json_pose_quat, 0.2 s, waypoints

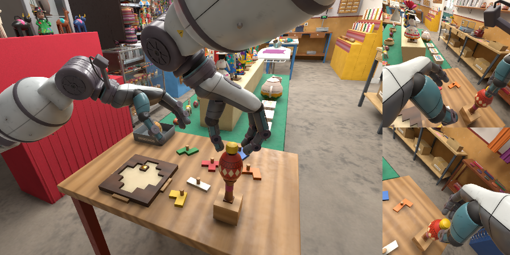R 655 -234 224, -1 0 -100, 44 -90 0, 39, tips 22 28 153, 34 88 154, 9 88 154. L 666 -60 221, -6 -70 -71, -100 8 0, 78, tips 22 -8 154, 34 -107 155, 9 -107 155. Base. Camera 275 -347 470, 77 45 -46, 48 -87 -4
{"right": {"position": [0.655, -0.234, 0.224], "rotation": [0.001, 0.975, 0.224, -0.003], "gripper": 0.039, "thumb": [0.022, 0.028, 0.153], "index": [0.034, 0.088, 0.154], "middle": [0.009, 0.088, 0.154]}, "left": {"position": [0.666, -0.060, 0.221], "rotation": [0.280, 0.628, -0.679, 0.257], "gripper": 0.078, "thumb": [0.022, -0.008, 0.154], "index": [0.034, -0.107, 0.155], "middle": [0.009, -0.107, 0.155]}, "base": [0.000, 0.000, 0.000]}

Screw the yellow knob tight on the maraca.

{"right": {"position": [0.654, -0.233, 0.224], "rotation": [0.002, 0.891, 0.453, 0.002], "middle": [0.009, 0.088, 0.155]}, "left": {"position": [0.666, -0.060, 0.220]}}
